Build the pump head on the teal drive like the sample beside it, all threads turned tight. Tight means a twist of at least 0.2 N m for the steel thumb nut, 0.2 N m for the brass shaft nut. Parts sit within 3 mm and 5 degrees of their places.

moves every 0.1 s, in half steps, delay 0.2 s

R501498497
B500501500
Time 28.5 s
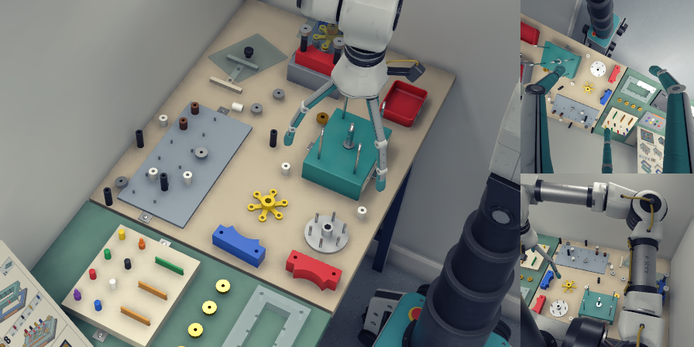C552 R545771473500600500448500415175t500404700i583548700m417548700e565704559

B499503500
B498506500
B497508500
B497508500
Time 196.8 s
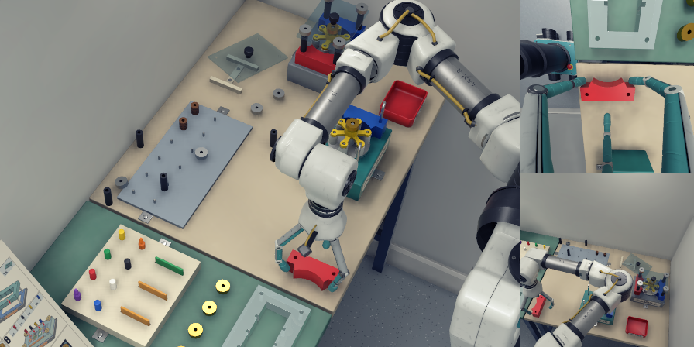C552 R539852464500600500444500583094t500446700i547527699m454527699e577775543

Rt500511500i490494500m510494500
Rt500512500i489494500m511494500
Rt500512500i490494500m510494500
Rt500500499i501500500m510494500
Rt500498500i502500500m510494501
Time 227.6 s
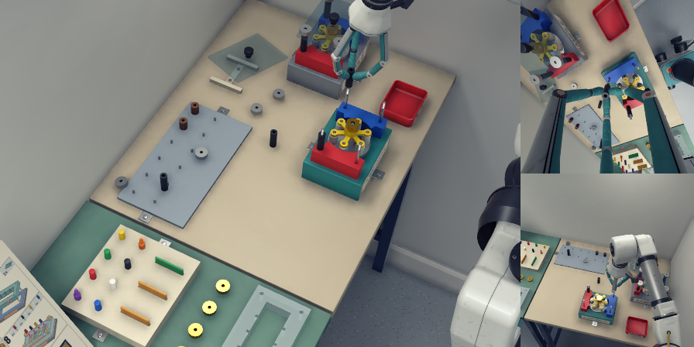C552 R557811551490599504499504400008t500487698i508504698m491504698e649763554

R501508497
R501504497
hold
hold
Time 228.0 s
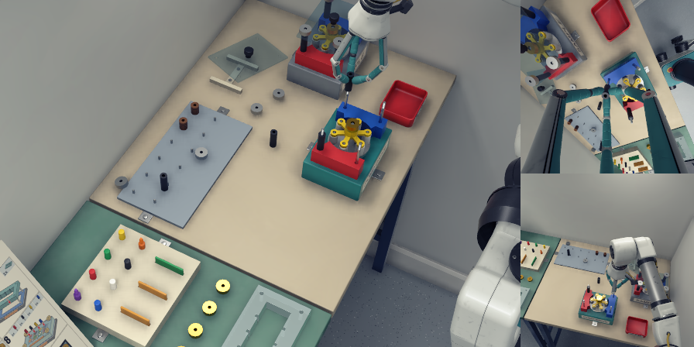C552 R557814551490599504499504400009t500487698i508504698m491504698e650764554

hold
R500516496
R500536496e511508499
R501556497
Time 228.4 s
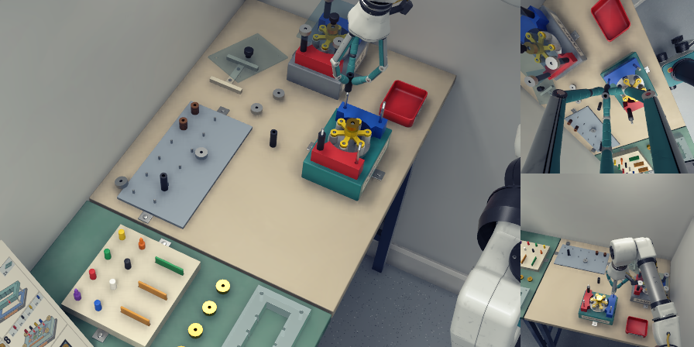C552 R557814551490599504499504400009t500487698i508504698m491504698e650764554

R501564497
R501560497
R501548497i491489495
R500528496
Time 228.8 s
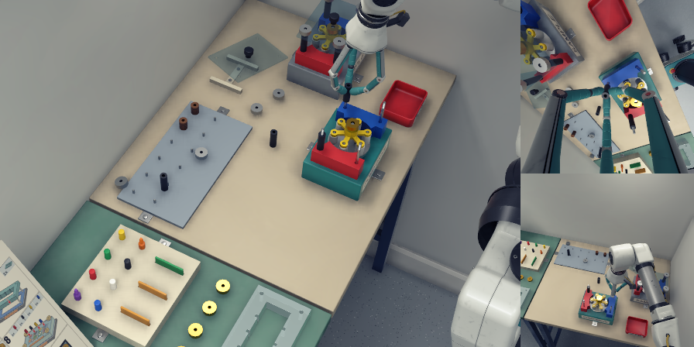C552 R557823551491599504499504400009t500487698i508504698m491504698e651766554

hold
hold
hold
hold
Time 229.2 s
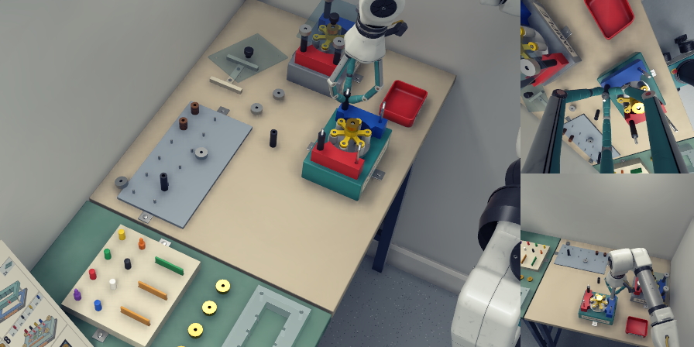C552 R557828551490599504499504400009t500487698i508504698m491504698e652768554

Rt500507498i495494498m505494498
Rt500500501i500500501m500500501
Rt500499500i501500500m499500500
Rt500499500i501501500m499501500
Rt500498499i502501499m498501499
Rt500498500i503501500m498501500
Rt500498500m498501500
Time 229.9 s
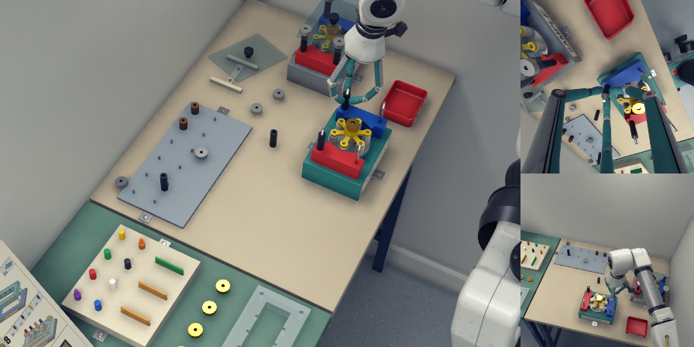C552 R557829551490599504499504400013t500484699i510505698m489505698e652768554

R501496497i504503501m496502501
R501486497i504503501m496503501
R501468497t500499501i503503501
R489450492i502502501m498502501
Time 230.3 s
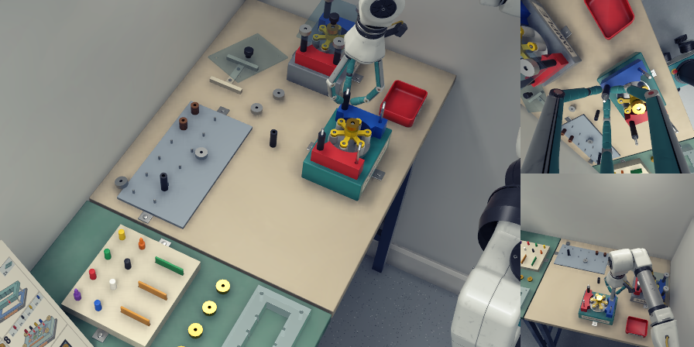C552 R557829551491599504499504400020t500482699i514507699m486507699e652768554

R469436485
R436448469499502498500e430456505
R399476454
R369506441498502496500
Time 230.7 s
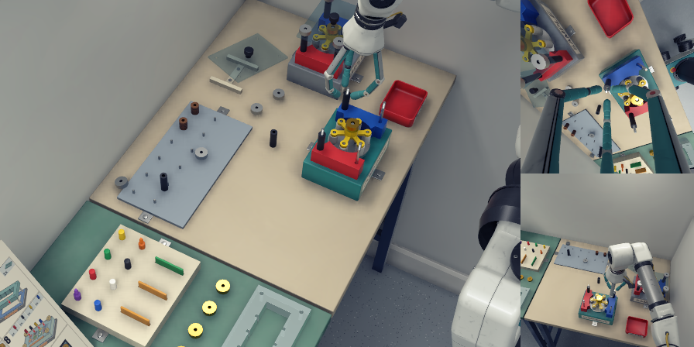C552 R556823550490599504499504400024t500481700i516509700m484509700e649766554

R354524435498500496500
R350532431497500495500
R350532431498500496500
R348532432498502496500e340486468
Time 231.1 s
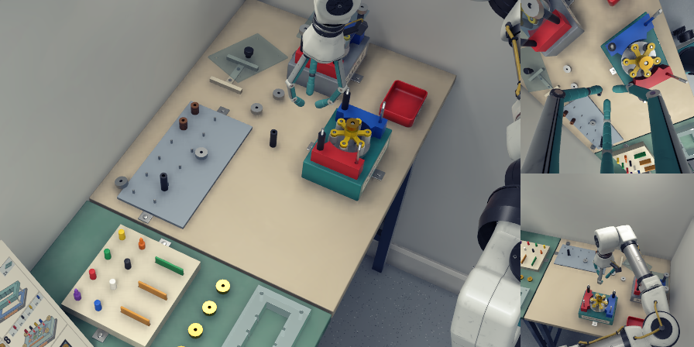C552 R534822541493600503498503400025t500481700i516509700m483509700e629758555

R348532432498502496500
R348532432
R351534432498500496500
R351534432
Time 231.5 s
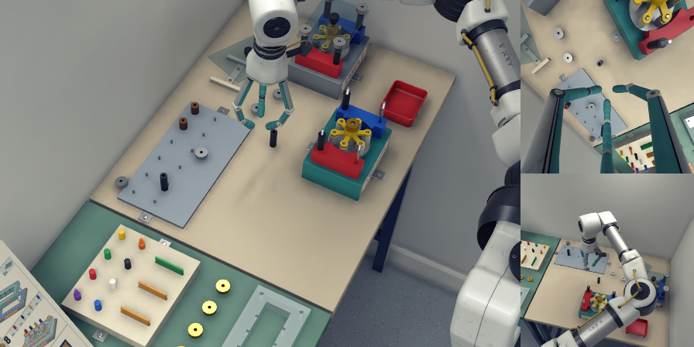C552 R509827531496600502498502400025t500481700i516509700m483509700e602755550

R351534432499500498500
R356532434499502498500
R365528438
R388522447
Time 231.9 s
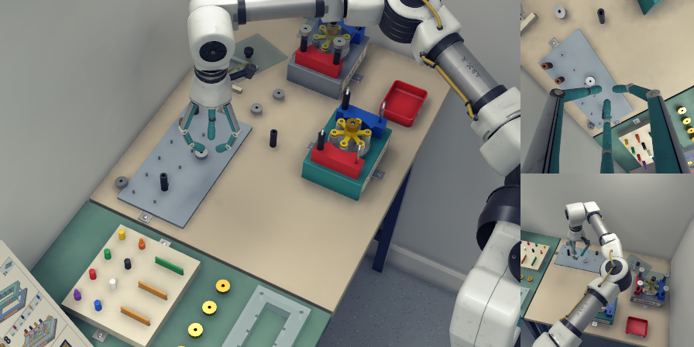C552 R488833522499600501498501400025t500481700i516509700m483509700e576758539

R415516459500500500500
R446510472
R472504486
hold
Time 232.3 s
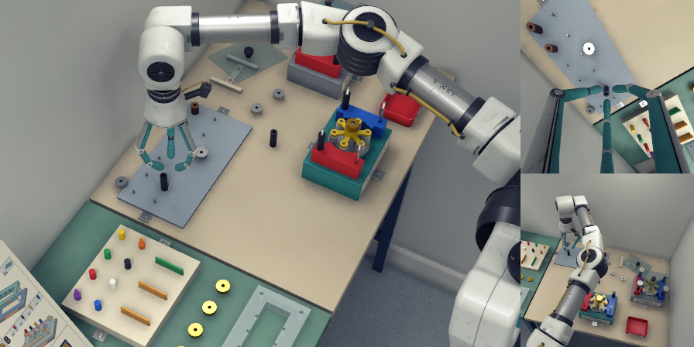C552 R467837512501600500497500400025t500481700i516509700m483509700e557763523

hold
hold
hold
R501518497
R501538497
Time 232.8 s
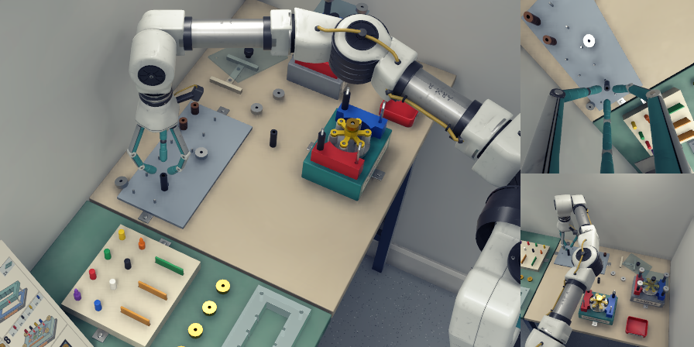C552 R464838511500600500497500400025t500481700i516509700m483509700e553764520

R501554497
R501552497
R501538497
hold
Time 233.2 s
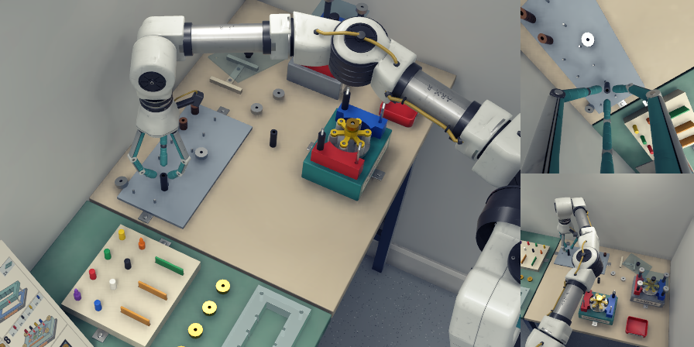C552 R464843511500600500497500400025t500481700i516509700m483509700e553767520

hold
hold
hold
Rt500503500i497499500m503499500
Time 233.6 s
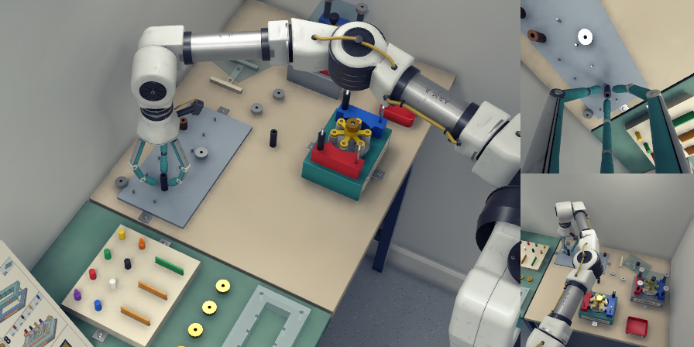C552 R464848511500600500497500400025t500481700i516509700m483509700e553769520

Rt500505500i495497500m505498500
Rt500505500m505497500
Rt500503499i497498499m504498499
R503494496t500508497i491495496m509494496
R503478496t500501500i499500500m501500500
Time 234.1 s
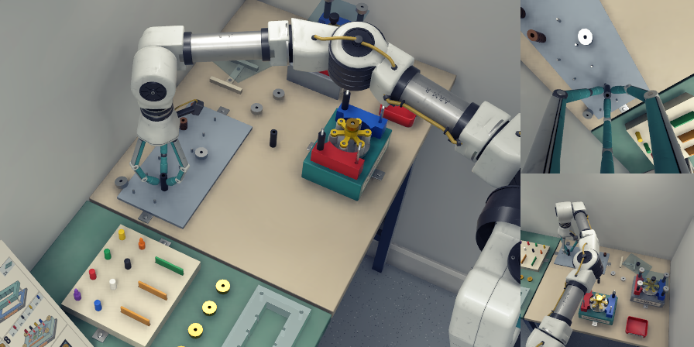C552 R464848511500600500497500400015t500486700i512507700m488507700e553769520

R507458496t500503500i495497499m504497499
R524434498t500508497i488493496m511494496
R552418500t500514494i482489492m518490492
R590420502t500510496i487492494m513493494
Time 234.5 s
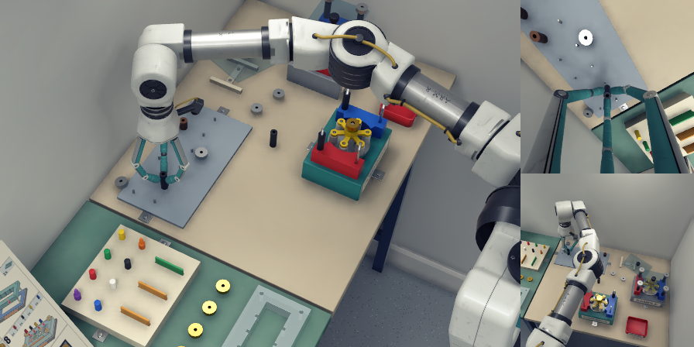C552 R464846511500600500497500400012t500488699i511506699m489506699e553768520

R624430502t500507498i489492495m512494496e602442584
R647442503t500509497i485490493m515493494e620448590
R656450503t500511496i483489492m516492493e628460586
R659452501i484490493m515493494
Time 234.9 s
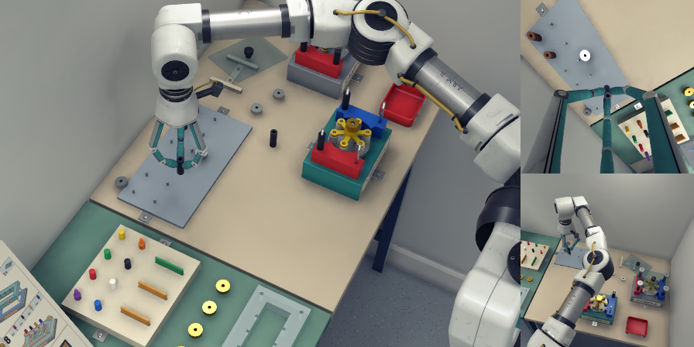C552 R476834512499600500497500400009t500489698i510506699m491505698e564759530

R659452501499498498500t500510496i485491493
R659454501t500510497
R659454501i483490493
R659456501t500511497i482489492m516492494
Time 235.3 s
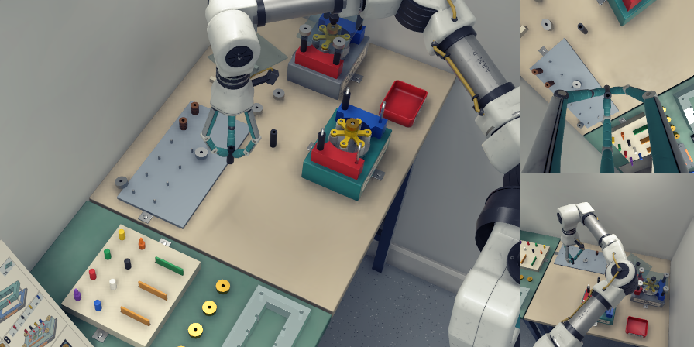C552 R501826513499600501497500400009t500489698i510506699m491505698e585753543

R659454501e641500538
R658454502t500511496i483490493m515493494e643502530
R656454503t500509497i485492494m513494495
R646458502t500507498i487493495m511496496
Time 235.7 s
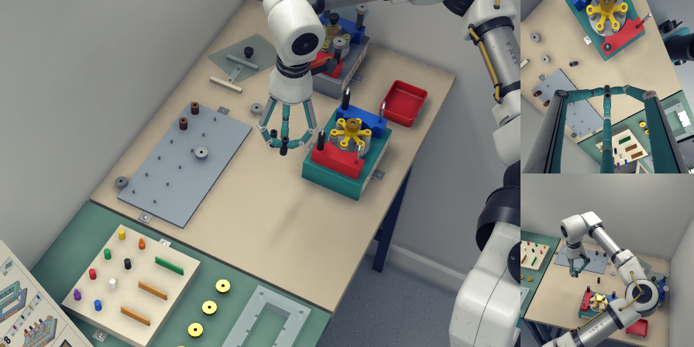C552 R527819513499600500498500400009t500489699i510506699m491505699e608751551

R630462501t500506498i489493495m510496496
R602470500i489494496m509497497
R574478499t500505498i490494496m508497497
R544486497
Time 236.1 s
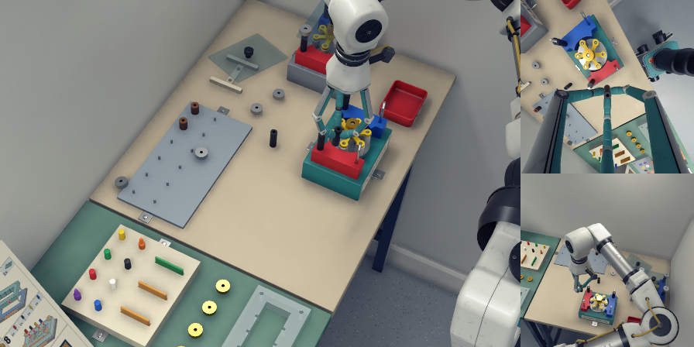C552 R551812514499600500498500400009t500489699i510506699m491506699e629753554

Rt500506498i489494496
Rt500508497i486492494m511494495
Rt500510497i484491494m513493495
Ri484491493
